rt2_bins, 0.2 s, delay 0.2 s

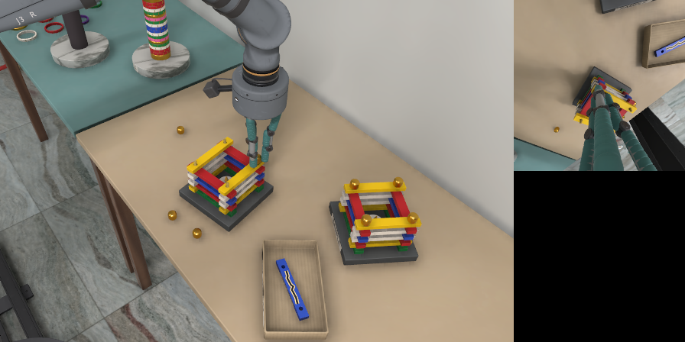R 681 -105 117, 0 0 -100, -8 -100 0, 17. Camera 256 -592 760, 45 51 -73, 78 -63 4

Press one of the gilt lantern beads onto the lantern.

0 128 128 124 128 128 128 236
